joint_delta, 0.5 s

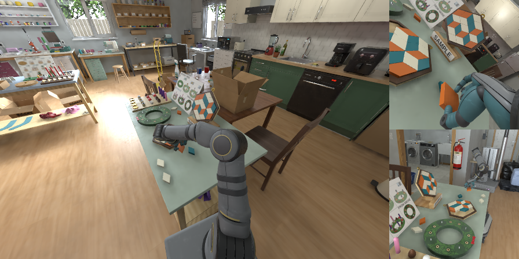R joints 31 39 58 95 -72 79 117, 531 -1 894, 2 0 -100, 37 -93 1, 21, tips 14 16 91, 14 61 92, 6 37 55. Torso joints 466. Base. Camera 20 124 1450, 72 -29 -63, -38 -93 0

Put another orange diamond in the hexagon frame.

R500500500500500500500485t500504499i501495499m500500500 B485615353
